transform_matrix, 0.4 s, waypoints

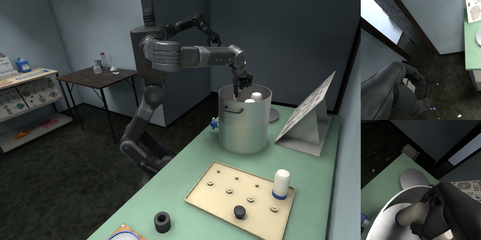R 405 -303 243, -1 -1 -100, 58 81 -1, 27, tips 15 18 124, 15 76 125, 7 44 63, -10 42 57, -22 41 52. L 384 331 340, 0 0 -100, -100 0 0, 26, tips 15 -26 124, 24 -67 125, 6 -67 125, -10 -41 66, -21 -39 60. Base. Camera 143 -1261 641, -3 88 -48, 100 -2 -8
right matrix: -0.813 0.583 -0.007 0.405 0.583 0.813 -0.007 -0.303 0.002 -0.010 -1.000 0.243; gripper: 0.027; thumb: 0.015 0.018 0.124; index: 0.015 0.076 0.125; middle: 0.007 0.044 0.063; ring: -0.010 0.042 0.057; little: -0.022 0.041 0.052
left matrix: 0.003 -1.000 0.000 0.384 -1.000 -0.003 -0.004 0.331 0.004 0.000 -1.000 0.340; gripper: 0.026; thumb: 0.015 -0.026 0.124; index: 0.024 -0.067 0.125; middle: 0.006 -0.067 0.125; ring: -0.010 -0.041 0.066; little: -0.021 -0.039 0.060
base: 0.000 0.000 0.000

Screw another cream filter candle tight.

right matrix: -0.310 0.951 -0.009 0.404 0.951 0.310 -0.003 -0.303 0.000 -0.010 -1.000 0.243; gripper: 0.012; thumb: 0.016 0.031 0.122; index: 0.016 0.062 0.123; ring: -0.011 0.042 0.056; little: -0.021 0.041 0.052
left matrix: 0.003 -1.000 -0.001 0.384 -1.000 -0.003 -0.003 0.331 0.003 0.001 -1.000 0.340; index: 0.024 -0.068 0.125; little: -0.021 -0.039 0.059
